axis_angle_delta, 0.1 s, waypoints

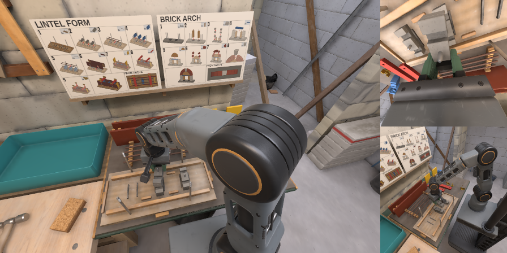R 367 199 147, 1 0 -100, 18 98 0, 30. Base. Head -12 44. Camera 21 150 677, 70 -15 -69, -21 -98 0

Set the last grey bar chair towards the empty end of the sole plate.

position: 0.2 8.8 0.3; rotation: 0.14 0.02 0.99 3.2; gripper: 0.0
head: 0.4 -0.3
